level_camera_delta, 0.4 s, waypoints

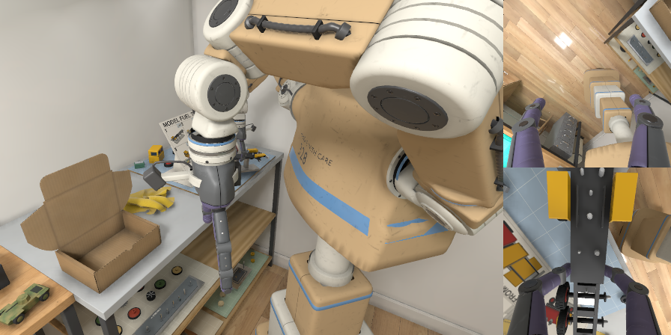R -41 586 1234, 0 100 0, 49 -1 -87, 38, tips 0 -29 145, 0 26 146. L -44 313 348, 0 100 0, -29 0 96, 126, tips 0 75 146, 0 -74 147. Base. Camera 690, 1 46 89, 100 -3 0

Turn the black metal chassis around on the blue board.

R475497510500452500485t500528489i500462482 L500500500500500500500 B500500500
